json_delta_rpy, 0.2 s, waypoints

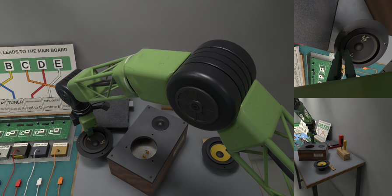R 992 286 82, 1 0 -100, -100 10 -1, 10. Base. Camera 423 446 840, 55 -42 -72, -63 -78 -2

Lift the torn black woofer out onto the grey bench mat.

{"arm": {"position": {"x": -0.8, "y": -1.1, "z": -17.8}, "rotation": {"roll": 0.1, "pitch": 0.4, "yaw": 0.0}, "grip": 0.00}, "base": {"forward": 0.0, "left": -0.1, "turn_left": 0.0}}
